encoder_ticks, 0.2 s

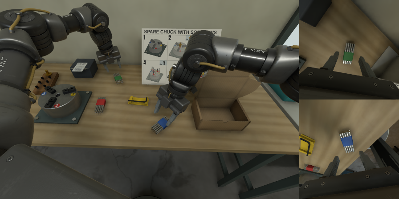R joints 99 -4 -95 86 -70 22 32, 438 99 89, -22 23 -95, -47 -88 -11, 62. L joints 103 42 -110 64 -74 5 157, 661 468 87, 23 6 -97, 69 -72 12, 62. Torso joints 672. Base. Head 22 47. Camera 124 30 527, 63 25 -73, 37 -93 0
3177,2000,969,3030,1247,2297,2409,62,3225,2530,802,2780,1211,2107,3835,62,672,0,0,2048,2296,2582

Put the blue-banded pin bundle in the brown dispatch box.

3158,1993,955,3017,1257,2283,2398,62,3201,2524,805,2772,1227,2097,3851,62,671,0,0,2048,2295,2582
